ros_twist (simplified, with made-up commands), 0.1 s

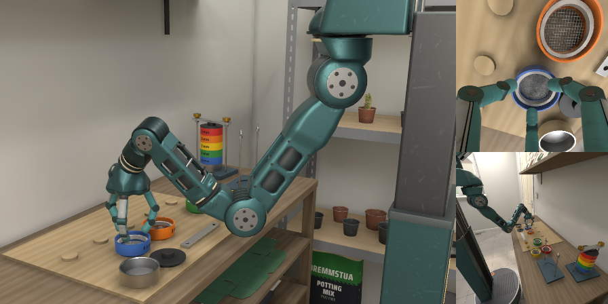R 487 178 60, 0 0 -100, -99 11 0, 52, tips 0 -33 152, 30 17 153, -30 17 153. Base. Camera -184 979 509, 45 -86 -25, -88 -47 2

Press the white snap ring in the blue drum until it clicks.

twist: {linear: {x: 0.027, y: 0.001, z: -0.010}, angular: {x: 0.00, y: 0.00, z: 0.00}}
gripper: {position: 0.039}
thumb: {thumb_x: 0.000, thumb_y: -0.064, thumb_z: 0.030}
index: {index_x: 0.095, index_y: 0.056, index_z: 0.050}
middle: {middle_x: -0.105, middle_y: 0.056, middle_z: 0.050}
cmd_vel: {linear: {x: 0.000, y: 0.000}, angular: {z: 0.00}}
